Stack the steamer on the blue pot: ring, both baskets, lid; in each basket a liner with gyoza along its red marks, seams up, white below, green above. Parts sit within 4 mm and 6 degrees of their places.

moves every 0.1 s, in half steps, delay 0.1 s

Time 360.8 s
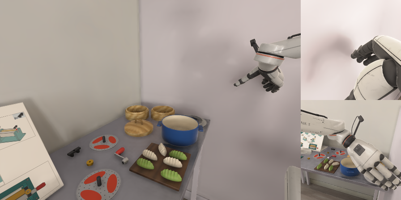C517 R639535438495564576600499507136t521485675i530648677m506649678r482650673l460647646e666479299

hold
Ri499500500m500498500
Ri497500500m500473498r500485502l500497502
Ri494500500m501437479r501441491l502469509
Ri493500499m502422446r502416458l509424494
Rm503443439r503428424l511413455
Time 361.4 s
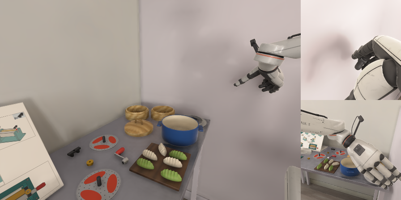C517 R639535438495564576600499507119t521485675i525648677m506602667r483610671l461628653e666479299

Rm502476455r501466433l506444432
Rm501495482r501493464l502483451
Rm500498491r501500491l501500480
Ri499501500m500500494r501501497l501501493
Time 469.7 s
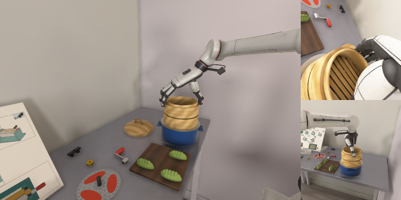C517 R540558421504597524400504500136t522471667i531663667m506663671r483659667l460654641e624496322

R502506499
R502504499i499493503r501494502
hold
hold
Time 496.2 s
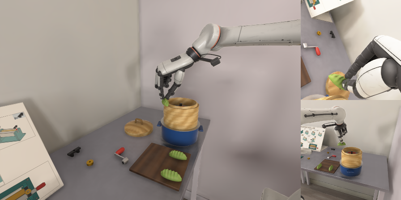C517 R517541405488595530401489496000t522554677i523577679m509562597r486558587l470557579e629496318

R542470580501538497500
R539490575501536497500
R533516564503532498500
R523530545503526498500
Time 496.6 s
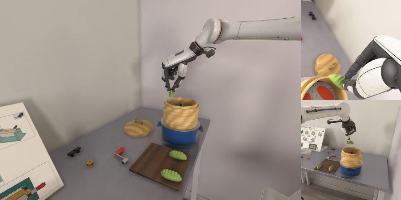C517 R526537421498595531403490523000t522554677i523577679m509562597r486558587l470557579e626496320

R512532519503518498500
R503522505503510498500
hold
R502502499
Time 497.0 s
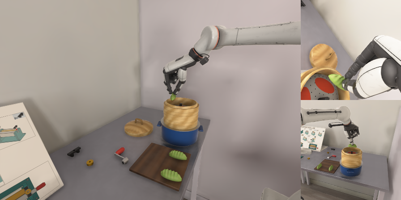C517 R529542425502595532407490535000t522554677i523577679m509562597r486558587l470557579e627496320

hold
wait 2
R500500500
hold
R503500501
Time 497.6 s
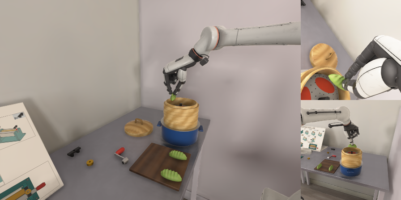C517 R529542425503594533407491534000t522554677i523577679m509562597r486558587l470557579e627496320

R503500501
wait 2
R502504499
R502510499498498501500
R502518499499496503500
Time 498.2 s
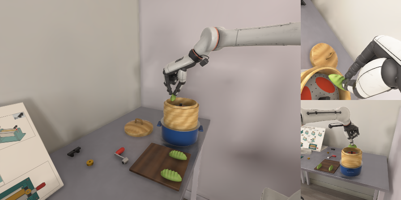C517 R529543425502594533406491534000t522554677i523577679m509562597r486558587l470557579e627496320

R502526499502496503500
R502532496502494503500
R502536496500494504500
R502536499499496503500
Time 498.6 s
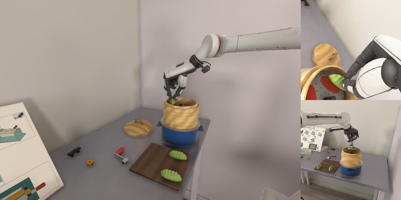C517 R529549425499594533405488530000t522554677i523577679m509562597r486558587l470557579e628496318

R503530501
R503522501
R502514499
hold
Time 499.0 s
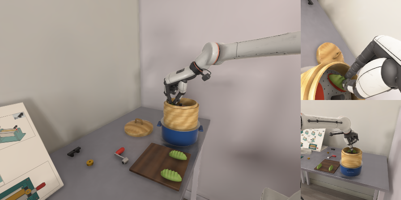C517 R529556425498594533405488529000t522554677i523577679m509562597r486558587l470557579e628496318

hold
hold
Rt500502499i500498499
Rt501500500i500499500
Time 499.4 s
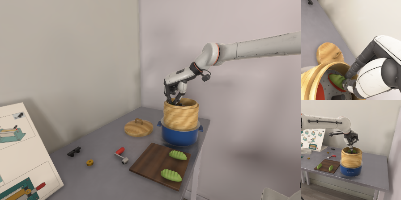C517 R529556425498594533405488529000t522554677i523577679m509562597r486558587l470557579e628496318

Rt500499500i500501500
Rt500498500i500502500
Rt500498500i500503500
Rt500497500i500503500
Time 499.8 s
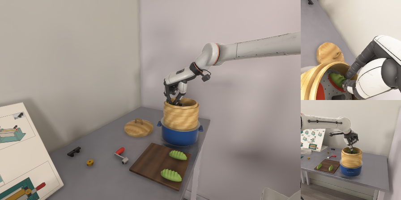C517 R529556425498594533405488529000t522552677i523578679m509562597r486558587l470557579e628496318

Rt500499500i500503500m500500502r500500501l500500501
Rt500501500m500500503r500500503l500499502
R504496500i499501500m500500503
Rm500500503r499500503l500500502
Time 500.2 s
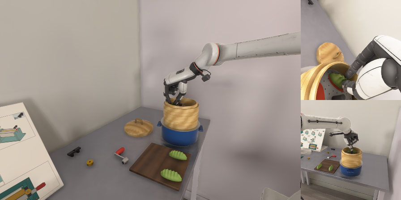C517 R529556425498594533405488529000t522551677i523581679m509562600r486558589l470556580e628496318

R503494498m500500503r499500503l500500502
Rm500500503l500500503
Rm500500503r500500502
Rm500500503r500500502l501500502
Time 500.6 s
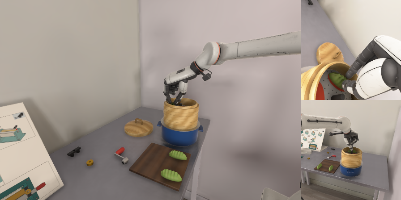C517 R529555425498594533405488529000t522552677i522581679m509562604r486558593l469556583e628496318

hold
R503494501
R503482501
R502462499499502503500
R501444494499508506500
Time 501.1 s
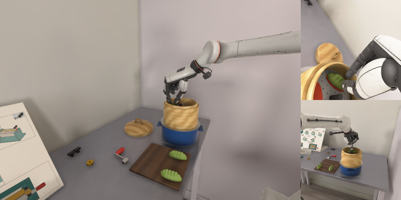C517 R529553425498594533405487529000t522552677i522581679m509562606r486558594l470556584e628496318

R501440483498518508500
R499454461496526512500
R496472444495530515500
R497492434493532516500
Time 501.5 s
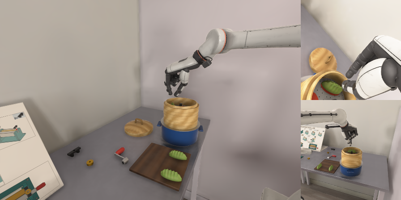C517 R529542419495595531412481544000t522552677i522581679m509562606r486558594l470556584e632497314

R497508434492532514500
R497516434492532514500
R495520435492532514500
R496522437491532512500
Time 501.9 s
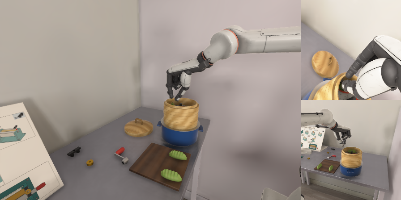C517 R527544404491595529428474564000t522552677i522581679m509562606r486558594l470556584e643499309

R496526437491532512500
R495526439490532514500
R496526437490532514500
R496526437488532512500
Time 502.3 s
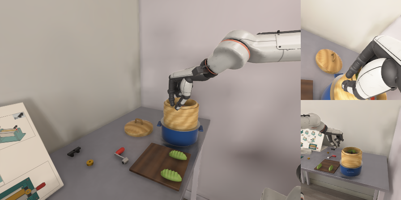C517 R526549390487596526449471581000t522552677i522581679m509562606r486558594l470556584e651501312

R496528437488532512500
R495528439487532510500
R495530439487534510500
R495530439486534508500
